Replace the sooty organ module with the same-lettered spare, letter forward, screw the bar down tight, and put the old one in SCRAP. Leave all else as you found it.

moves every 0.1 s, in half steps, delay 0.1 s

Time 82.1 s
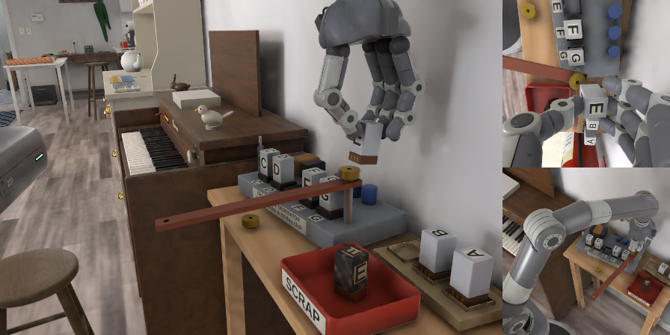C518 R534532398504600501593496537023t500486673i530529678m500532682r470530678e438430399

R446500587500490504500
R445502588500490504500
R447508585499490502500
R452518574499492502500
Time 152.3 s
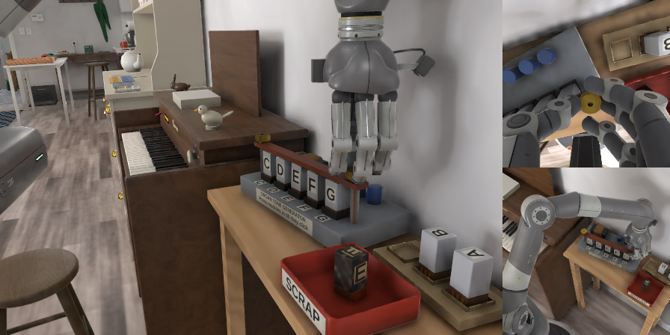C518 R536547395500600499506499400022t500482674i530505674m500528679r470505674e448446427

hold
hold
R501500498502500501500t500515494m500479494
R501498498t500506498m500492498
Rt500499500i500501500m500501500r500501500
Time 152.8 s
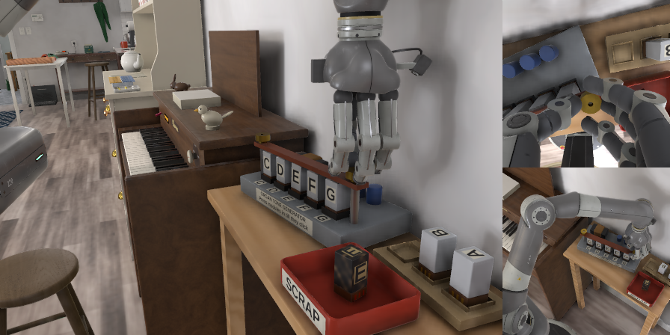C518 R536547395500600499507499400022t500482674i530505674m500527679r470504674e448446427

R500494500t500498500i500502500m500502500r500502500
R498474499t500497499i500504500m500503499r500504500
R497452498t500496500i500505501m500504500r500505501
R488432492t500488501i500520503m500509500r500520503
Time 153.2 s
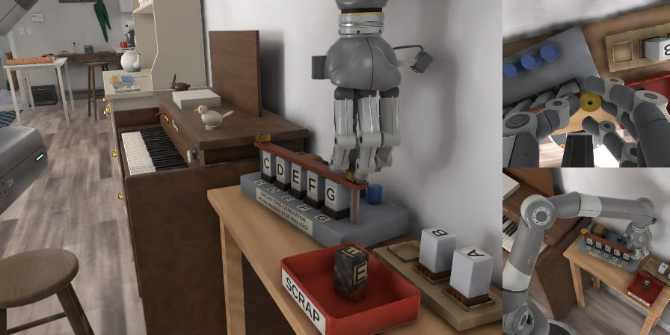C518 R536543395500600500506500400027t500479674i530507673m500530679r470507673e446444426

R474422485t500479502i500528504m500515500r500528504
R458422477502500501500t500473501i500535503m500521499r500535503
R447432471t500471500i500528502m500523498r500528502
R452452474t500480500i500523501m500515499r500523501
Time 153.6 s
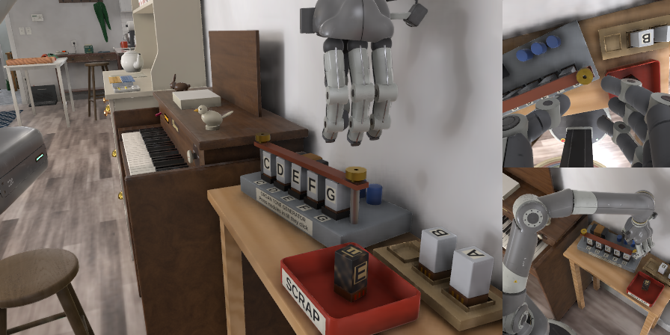C518 R529527391500600500506500400066t500458676i530537678m500547679r470537678e436434421

R466468483m500505499
R484484492m500499500
hold
hold
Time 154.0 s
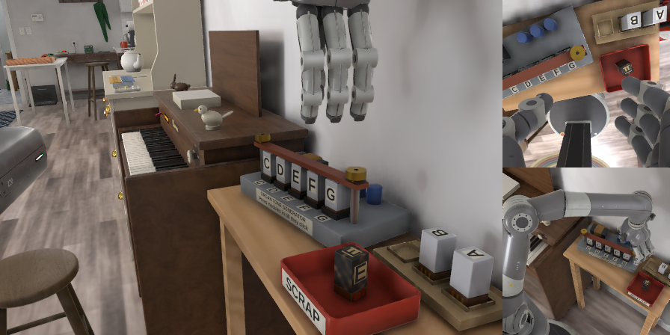C518 R523520388500600500506500400090t500443676i530554678m500556678r470554678e432431420

hold
hold
hold
hold
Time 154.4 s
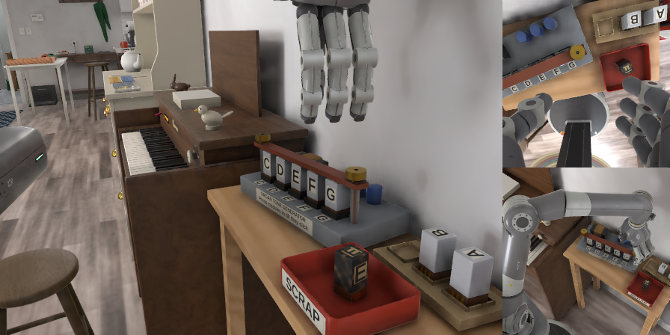C518 R523521388500600500506500400089t500443676i530555678m500556678r470555678e432431420

hold
hold
hold
hold
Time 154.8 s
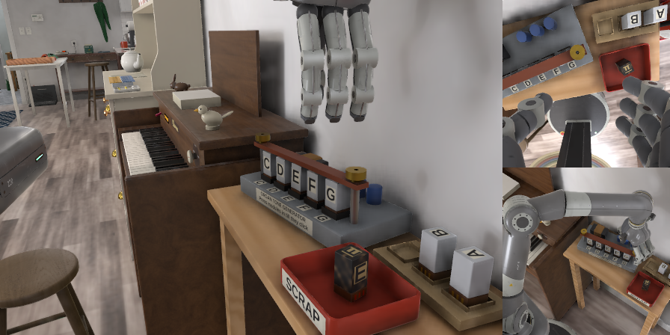C518 R523521388500600500506500400089t500443676i530555678m500556678r470555678e432431420

hold
hold
hold
hold
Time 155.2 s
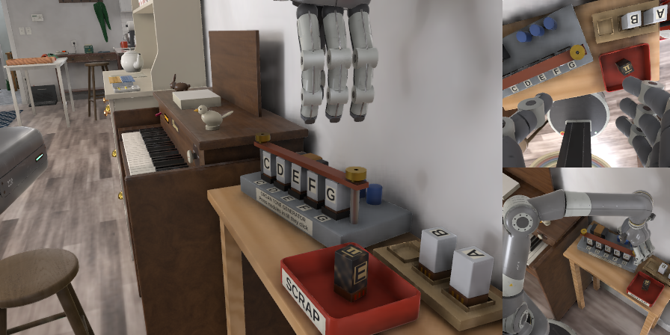C518 R523521388500600500506500400089t500443676i530555678m500556678r470555678e432431420

done
